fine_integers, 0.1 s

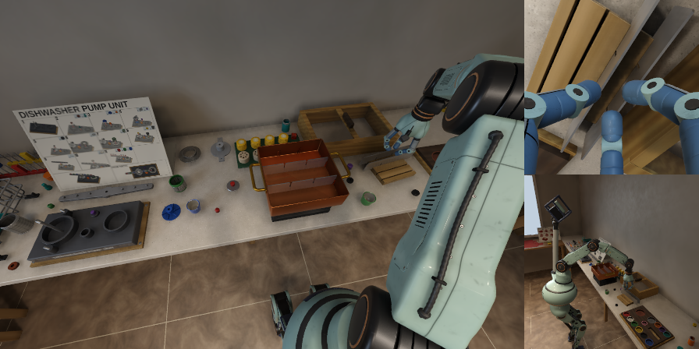R 462 -383 113, -1 2 -100, 99 14 -1, 20, tips 0 -18 147, 16 9 146, -15 9 146. Base. Head -10 55. Camera 44 197 674, 57 -10 -82, -17 -98 0
46218,-38294,11310,-20469,-23559,-78,2003,0,-1832,14668,1557,933,14646,-1509,901,14627,0,0,0,-1746,9587

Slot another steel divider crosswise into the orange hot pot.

46746,-40530,10310,-20517,-23653,-24,1989,0,-1824,14669,1571,932,14643,-1441,922,14565,-4,-10,0,-1725,9595
